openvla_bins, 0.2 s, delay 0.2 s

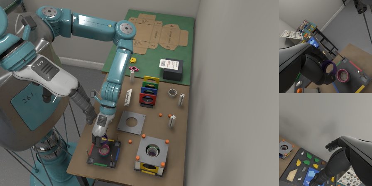R -159 31 498, -3 65 76, 92 31 -23, 96, tips 15 -12 123, 21 106 124, 4 106 125. L -161 192 946, -3 65 76, 30 -72 62, 41, tips 15 -17 124, 21 -74 126, 4 -74 125. Base. Camera 997, 3 -65 -76

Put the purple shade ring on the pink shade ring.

128 128 128 128 128 128 255 128 128 128 128 128 128 128 128 128 127 138 141 116 123 131 71 128 128 128 128 128 128 128 128 128 128 128 128
